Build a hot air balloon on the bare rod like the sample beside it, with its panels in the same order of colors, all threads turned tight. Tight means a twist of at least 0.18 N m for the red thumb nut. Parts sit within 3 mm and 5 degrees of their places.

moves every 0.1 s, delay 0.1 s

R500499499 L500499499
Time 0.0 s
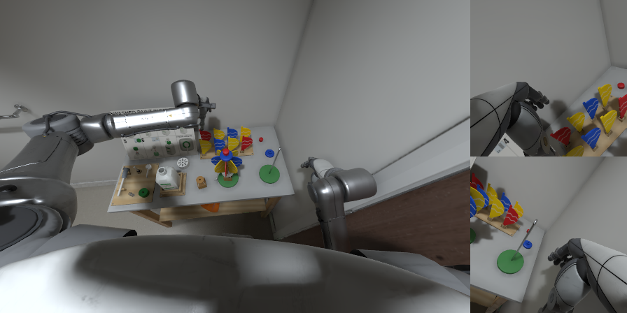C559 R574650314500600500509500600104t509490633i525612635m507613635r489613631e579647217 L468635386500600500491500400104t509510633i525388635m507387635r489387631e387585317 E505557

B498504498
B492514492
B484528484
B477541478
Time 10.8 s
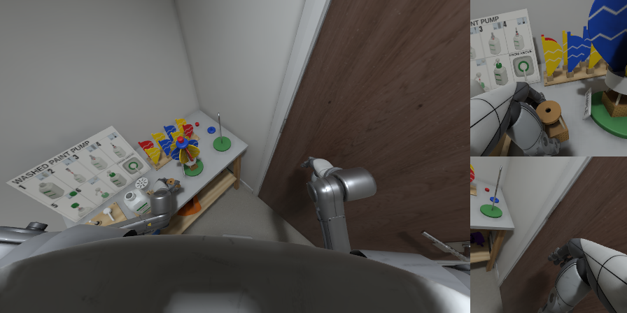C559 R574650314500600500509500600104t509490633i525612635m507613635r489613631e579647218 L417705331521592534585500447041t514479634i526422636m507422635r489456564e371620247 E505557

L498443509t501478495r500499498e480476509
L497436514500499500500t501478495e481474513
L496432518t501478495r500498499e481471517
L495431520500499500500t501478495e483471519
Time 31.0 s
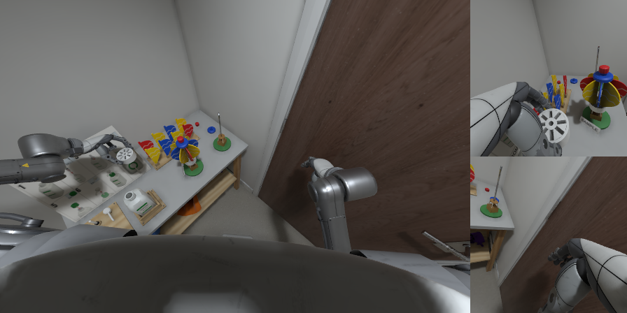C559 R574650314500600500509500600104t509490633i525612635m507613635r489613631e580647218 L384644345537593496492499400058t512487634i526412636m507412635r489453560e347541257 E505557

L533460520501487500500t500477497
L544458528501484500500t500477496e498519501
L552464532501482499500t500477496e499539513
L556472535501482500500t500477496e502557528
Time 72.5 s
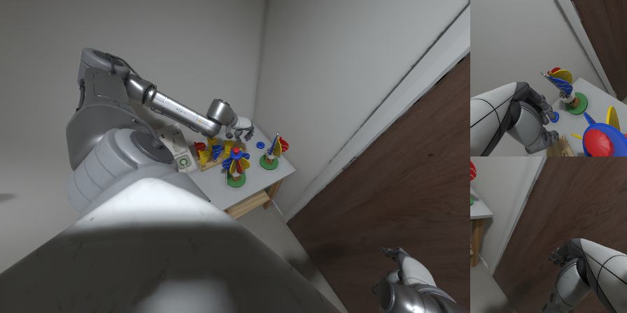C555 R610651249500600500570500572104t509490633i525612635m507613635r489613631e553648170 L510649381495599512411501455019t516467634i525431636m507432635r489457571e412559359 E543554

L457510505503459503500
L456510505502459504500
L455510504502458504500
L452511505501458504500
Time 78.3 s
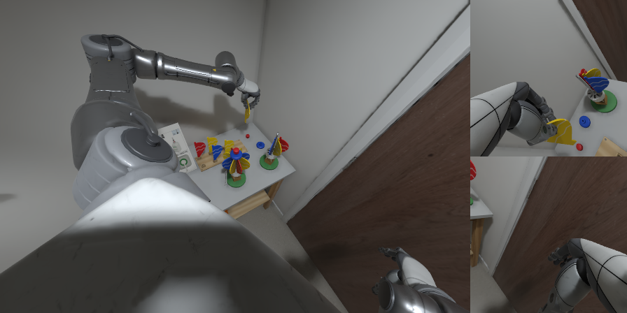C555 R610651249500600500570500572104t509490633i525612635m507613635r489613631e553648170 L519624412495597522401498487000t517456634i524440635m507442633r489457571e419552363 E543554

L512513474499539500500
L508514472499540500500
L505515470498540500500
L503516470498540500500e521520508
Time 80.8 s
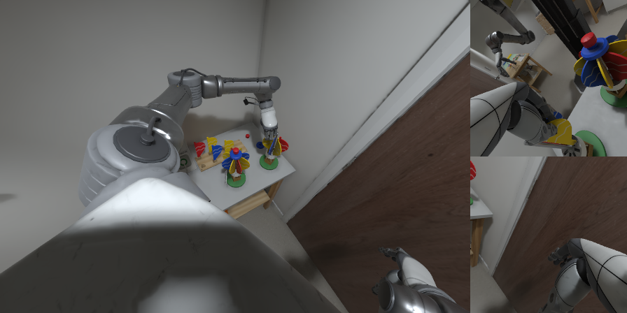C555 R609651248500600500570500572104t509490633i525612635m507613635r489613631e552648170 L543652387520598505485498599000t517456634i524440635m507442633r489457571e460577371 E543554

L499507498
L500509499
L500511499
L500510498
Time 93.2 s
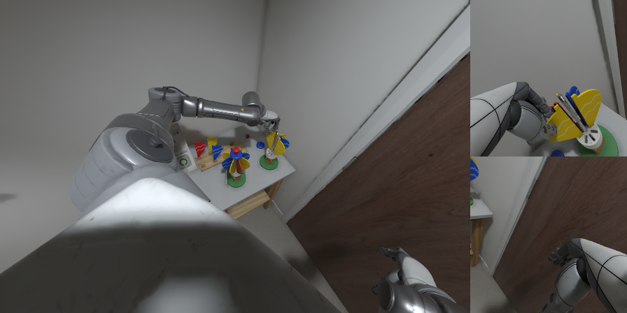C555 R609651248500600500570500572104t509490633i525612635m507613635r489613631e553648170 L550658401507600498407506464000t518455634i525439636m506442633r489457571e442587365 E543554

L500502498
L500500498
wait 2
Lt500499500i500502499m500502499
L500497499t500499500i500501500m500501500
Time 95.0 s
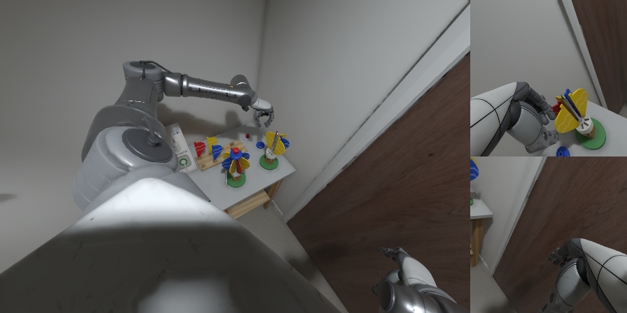C555 R609650249500600500570500572104t509490633i525612635m507613635r489613631e553648170 L538642400506600497401505487018t516466634i525431636m507432635r489457571e430568367 E543554

L438517493499539501500e487514492
L437517492499541501500
L436517492500542501500
L435518492500541502500
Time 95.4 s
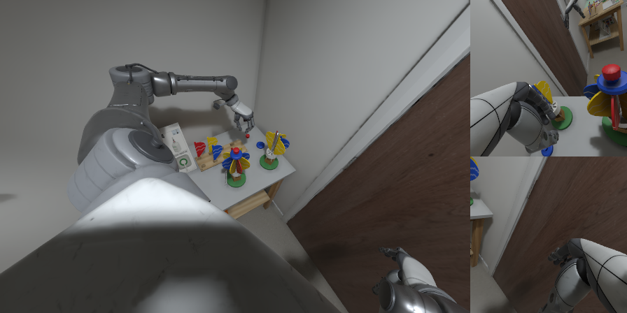C555 R609650249500600500570500572104t509490633i525612635m507613635r489613631e553648170 L513649399503600496407504536018t516466634i525431636m507432635r489457571e424570364 E543554

L438518493500537502500
L444518493500532502500
L457526494500525502500
L471534496500520502500e512518501
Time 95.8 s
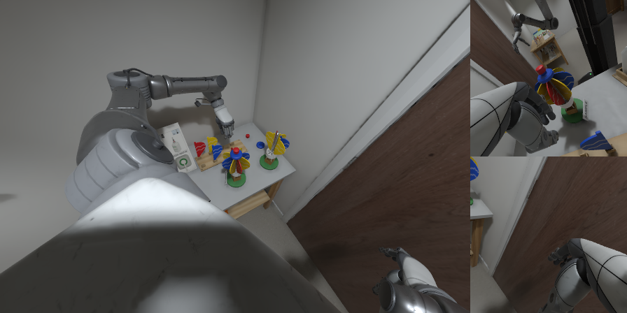C555 R610650248500600500570500572104t509490633i525612635m507613635r489613631e553648170 L486657396500600497442502582018t516466634i525431636m507432635r489457571e421573362 E543554

L485538497500513502500e517522502
L494536498500507501500
L499532498500503501500
L499526498
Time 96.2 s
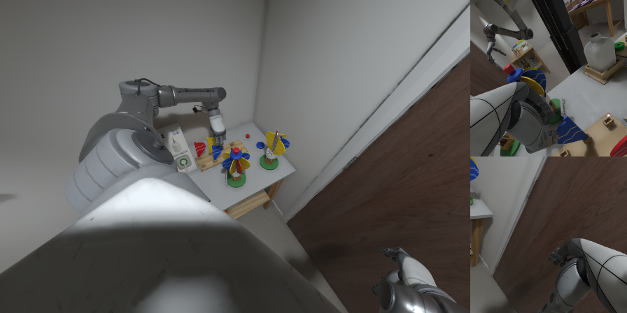C555 R610651248500600500570500572104t509490633i525612635m507613635r489613631e553648170 L478672396499600497460502592018t516466634i525431636m507432635r489457571e426581362 E543554

L499516498
hold
Li501501500
hold
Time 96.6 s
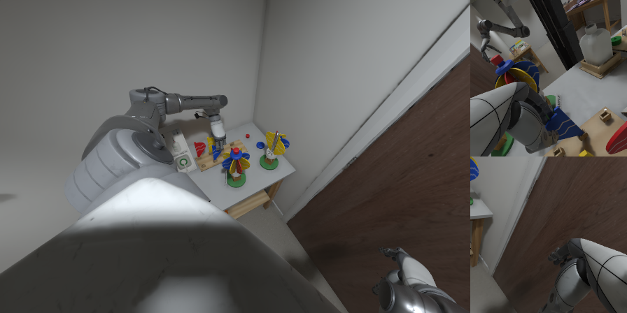C555 R609651248500600500570500572104t509490633i525612635m507613635r489613631e553648170 L477679396498600497461502592018t516466634i525431636m507432635r489457571e429586361 E543554

Lt501497501i500503500m499504500
Lt501494501i500505500m499505499
Lt501493500i500505499m500506498
Lt502490499i499506499m500506498
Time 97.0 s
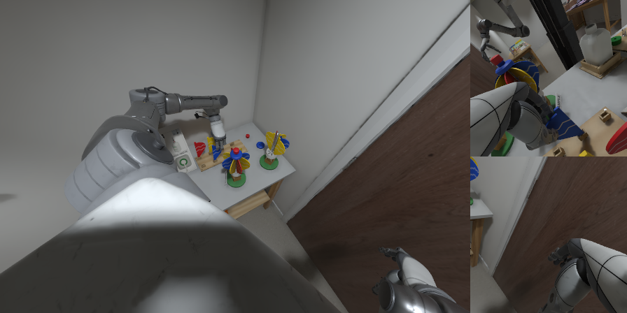C555 R610651248500600500570500572104t509490633i525612635m507613635r489613631e553648170 L477679396498600497461502592011t516463635i526435636m506436635r489457571e429586361 E543554

Lt501492498i499507498m500506498
Lm500505499
Lt501493498i499507497m500505498
Lt502490497i498507497m499506498
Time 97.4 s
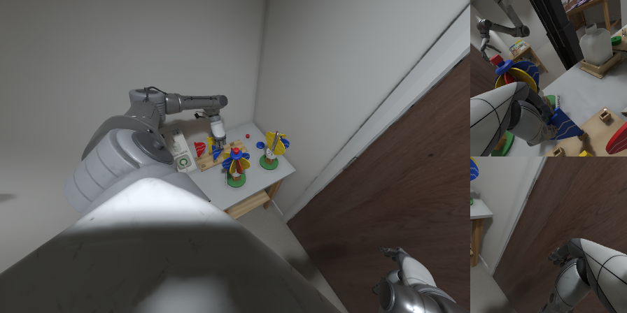C555 R610651248500600500570500572104t509490633i525612635m507613635r489613631e553648170 L477679396498600497461502592001t517458634i525440635m507441634r489457571e429586361 E543554

Lt503486495i498507497m499506497
Lt503485495m499507497
Lt503484494m500507496
hold
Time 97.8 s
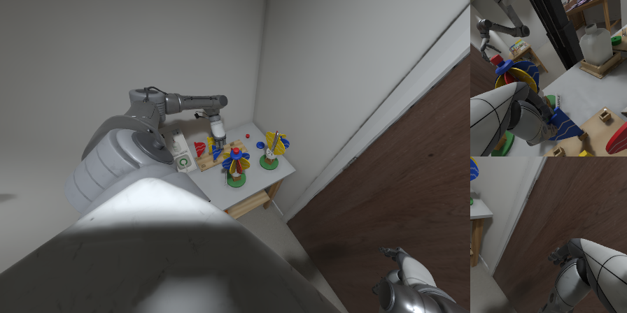C555 R610651248500600500570500572104t509490633i525612635m507613635r489613631e553648170 L477679396498600497461502592000t517457634i524441634m506442633r489457571e429586361 E543554

hold
L500489498
L501477498500499500500
L501466499500495500500
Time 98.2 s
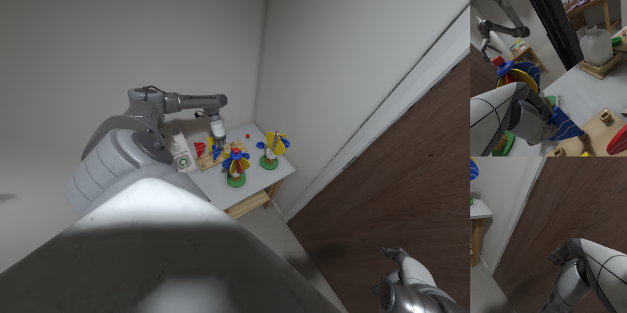C555 R609651248500600500570500572104t509490633i525612635m507613635r489613631e553648170 L477677395498600497461502592000t517457634i524440634m506442633r489457571e428586361 E543554

L501460499500489500500
L503453499500478500500e473463496
L507449499500468499500
L511450499500462499500
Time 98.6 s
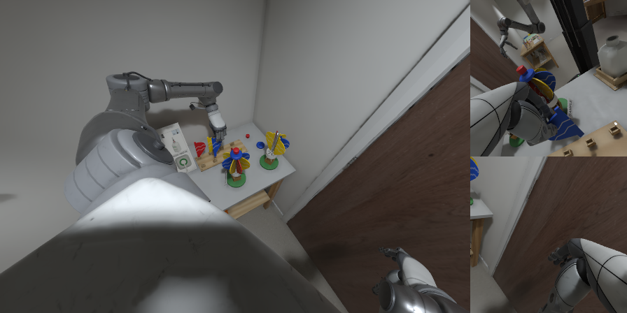C555 R609650248500600500570500572104t509490633i525612635m507613635r489613631e553648170 L479660396498600498442501581000t517456634i524440634m506442633r489457571e420574361 E543554

L515456499500460499500
L523465499501459499500
L529473500501459499500
L532482501501461499500
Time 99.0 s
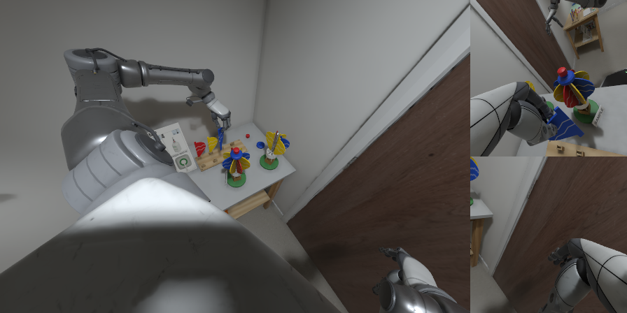C555 R610650249500600500570500572104t509490633i525612635m507613635r489613631e553648170 L486644396499600498407500538000t517456634i524440634m506442633r489457571e409557357 E543554

L532489501501462499500
L531494500501466499500
L530495499501470498500
Re501499501 L530497498501472498500e501519501
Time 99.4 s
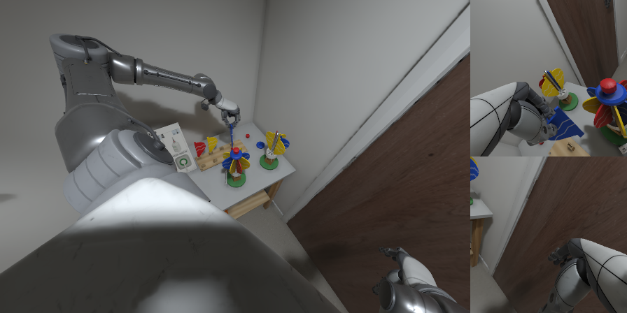C555 R610650249500600500570500572104t509490633i525612635m507613635r489613631e553648170 L498640397500600498401499488000t517456634i524440634m506442633r489457571e407550355 E543554

L533499497501468499500e500547499
L537500499502463500500e508567500
L541499502503459499500
L544498503503459499500
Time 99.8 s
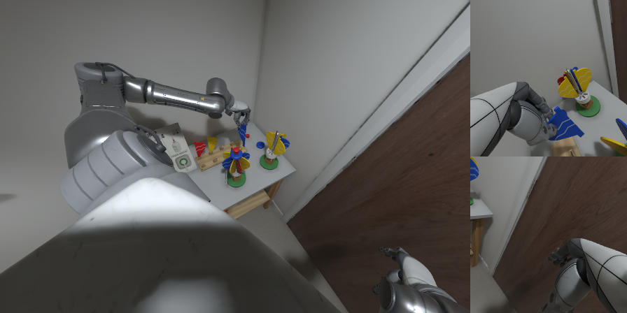C555 R610650249500600500570500572104t509490633i525612635m507613635r489613631e553649170 L512640397500600499417499445000t517456634i524440634m506442633r489457571e408565356 E543554

L545504500502461500500
L545509497501465500500
L541515494502473500500
L537518491502481501500
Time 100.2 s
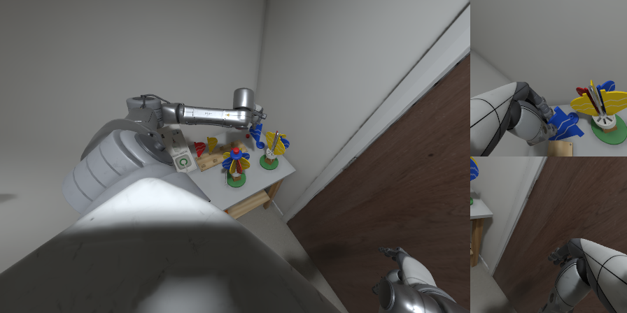C555 R609651249500600500570500572104t509490633i525612635m507613635r489613631e553648170 L529643397501600500455500411000t517456634i524440634m506442633r489457571e426591358 E543554

L530518491501489501500
L524515493e530516500
L513509496e516507500
L505503497e507502500
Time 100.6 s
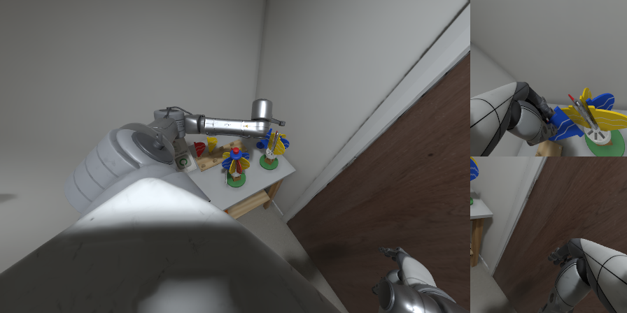C555 R609651249500600500570500572104t509490633i525612635m507613635r489613631e552648170 L541650394500600501467501405000t517456634i524440634m506442633r489457571e442603358 E543554

hold
hold
L502500498499503499500
L506501498498505498500
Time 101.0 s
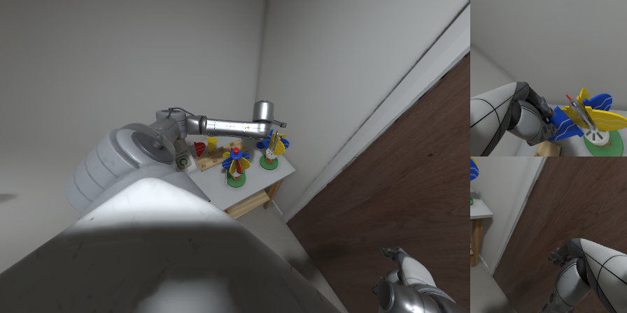C555 R609651249500600500570500572104t509490633i525612635m507613635r489613631e552648170 L541650394500600501467501406000t517456634i524440634m506442633r489457571e444603358 E543554

L508501498
L508501498
L505502498
L501503498
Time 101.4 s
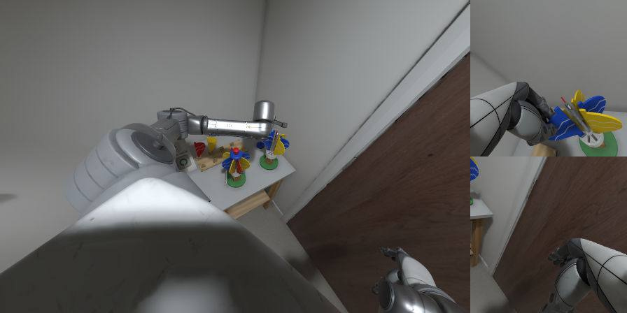C555 R609651249500600500570500572104t509490633i525612635m507613635r489613631e552648170 L544651393502600499463500407000t517456634i524440634m506442633r489457571e445604358 E543554

L500505498
L499507498
L500509498
L500511499
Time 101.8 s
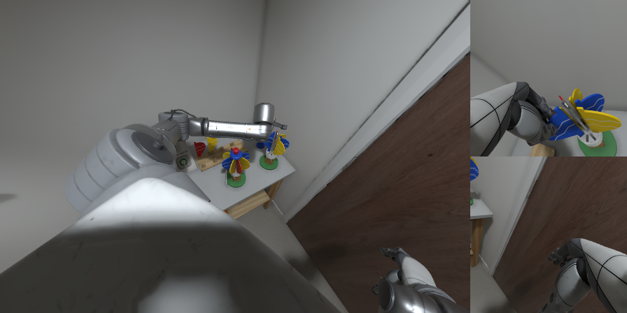C555 R609651249500600500570500572104t509490633i525612635m507613635r489613631e552648170 L544654393502600499463500407000t517456634i524440634m506442633r489457571e445605357 E543554

L500511499
L499509499
L500505499
L500502499
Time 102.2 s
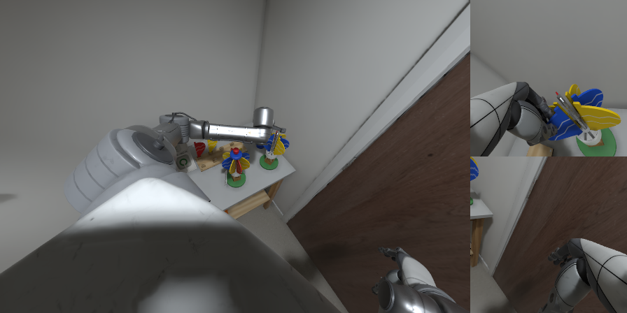C555 R609651249500600500570500572104t509490633i525612635m507613635r489613631e552648170 L544658393502600499463500407000t517456634i524440634m506442633r489457571e445607356 E543554

hold
hold
hold
Lt500498499i500503499m500502499
L500498499t500499500i500501500m500501500
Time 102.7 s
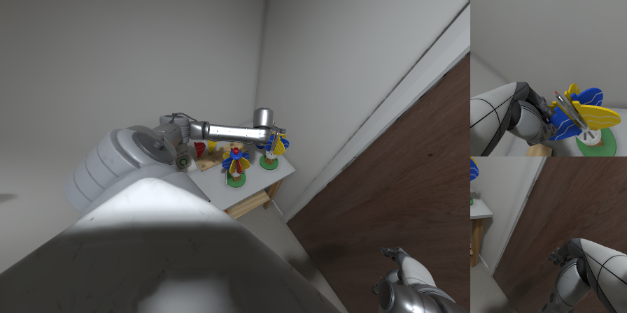C555 R609651249500600500570500572104t509490633i525612635m507613635r489613631e552648170 L545659393502600499463500407000t517457634i524440634m506442633r489457571e445607356 E543554

L500496499t500501500i500499500m500499500
L500494499
L499489498i500498500m500499500
L499482498t500500499m500499500
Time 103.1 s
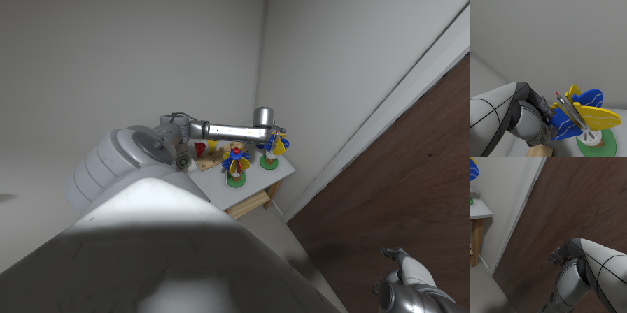C555 R609651249500600500570500572104t509490633i525612635m507613635r489613631e552648170 L545658393502600499463500407003t517459634i524439635m506441633r489457571e445607356 E543554

L499471499t499505500i500495500m500494500e501486509
L497465499500499501500t499509500i500493501m500492501e501483511
L491466500501497502500e498483510
L482474500501495503500t499504500i501497500
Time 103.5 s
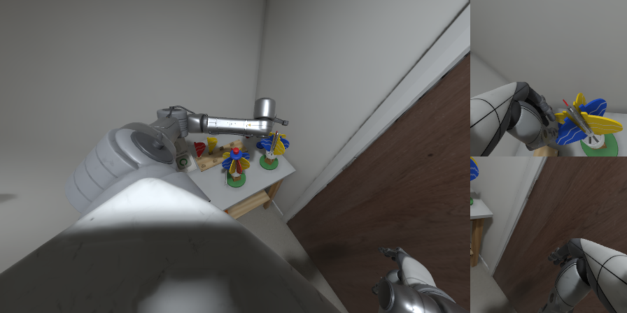C555 R609651249500600500570500572104t509490633i525612635m507613635r489613631e552648170 L544646393502600499464500407014t516464634i525433635m506435634r489457571e445602359 E543554

L469486501501493504500i501500500m500498501
L456498502500492505500
L445508503500489506500
L439512504501487507500
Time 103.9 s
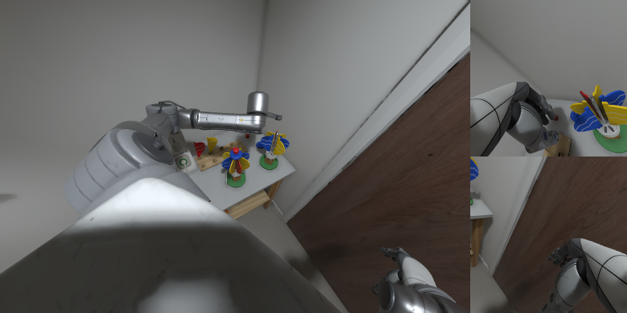C555 R609651249500600500570500572104t509490633i525612635m507613635r489613631e552648170 L532642394497600501472500404019t516467634i525432635m506432635r489457571e437598359 E543554

L437514504501485508500e467492490
L437514504501484509500e470490491
L437514504500483509500e472490491
L437514505500483509500e474491490
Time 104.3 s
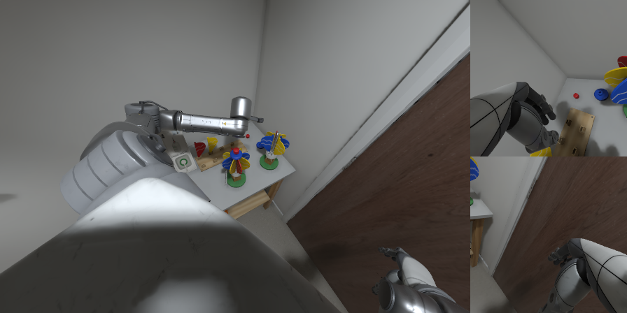C555 R609651249500600500570500572104t509490633i525612635m507613635r489613631e553648170 L504648397486599500495499400019t516467634i526432635m506432635r489457571e423595355 E543554

L437514505499483509500e476490490
L436514504498483509500
L436513504498484509500
L437514505498485509500
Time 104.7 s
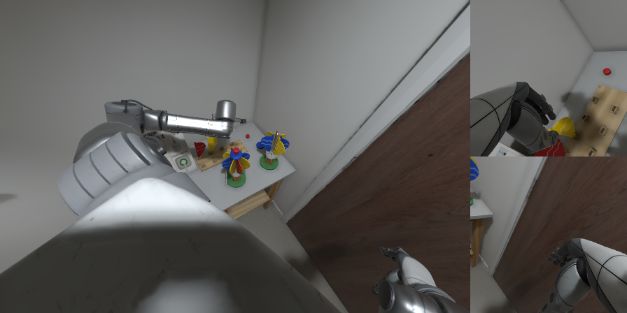C555 R610651249500600500570500572104t509490633i525612635m507613635r489613631e553648170 L477654400475597493519498402019t516467634i526432635m506432635r489457571e412590351 E543554

L445516504498488507500
L453518503498490506500
L467525502499492504500e496504495
L480532501500494503500
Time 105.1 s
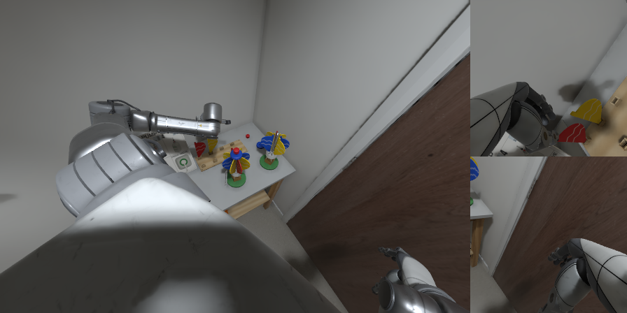C555 R610651249500600500570500572104t509490633i525612635m507613635r489613631e553648170 L456661402468594485535497406019t516467634i526432635m506432635r489457571e404587347 E543554

L492534500500497502500
L498531499500499501500
L500526498
L500521498
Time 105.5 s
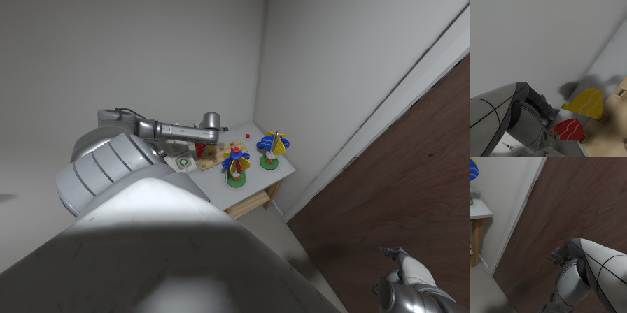C555 R610651249500600500570500572104t509490633i525612635m507613635r489613631e553648170 L452675402467593483539498408019t516467634i526432635m506432635r489457571e406594345 E543554

L500512498
hold
L501499499
hold
Lt501495501i500503500m500504501
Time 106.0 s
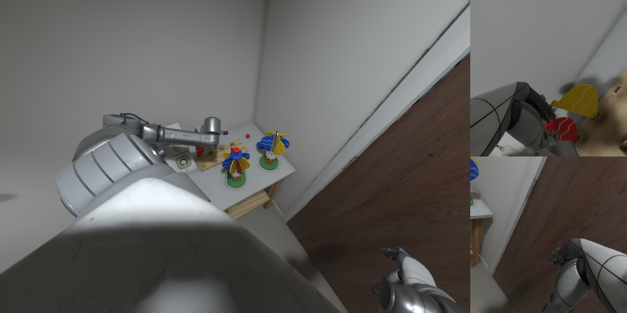C555 R610651249500600500570500572104t509490633i525612635m507613635r489613631e553648170 L452680402467593484539498408019t516467634i526432635m506432635r489457571e408597344 E543554

Lt501494500m500505499
Lt501492500i500504500m500505499
Lt502490498i500505499m500506497
Li499505499m500506499
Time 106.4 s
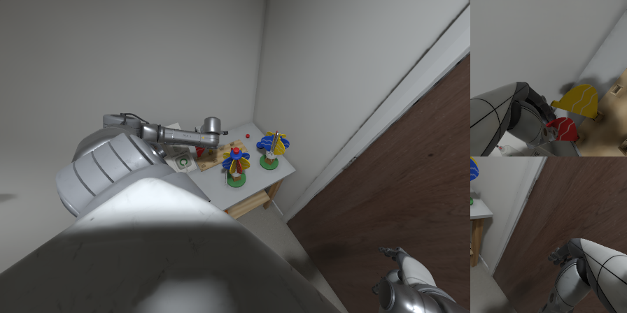C555 R610651249500600500570500572104t509490633i525612635m507613635r489613631e553648170 L452680402467593484539498408009t517461634i526435635m506436635r489457571e408597344 E543554

Lt501495499i499505499m500505499
Lt501495499i499505499m500505499
Lt501492498i499506498m500506497
Lt502489497i499507498m499507497
Lt503486495i499507497m499507496
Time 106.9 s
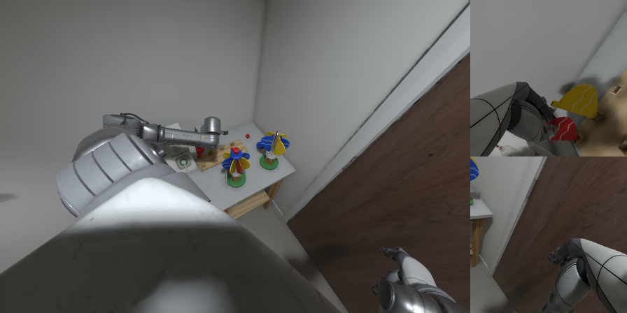C555 R610651249500600500570500572104t509490633i525612635m507613635r489613631e553648170 L452680402467593484539498408000t517457634i525440635m507442634r489457571e408597344 E543554

Lt503485494i499507497
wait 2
L500488499
L500477499
L501466498500502500500e492478506
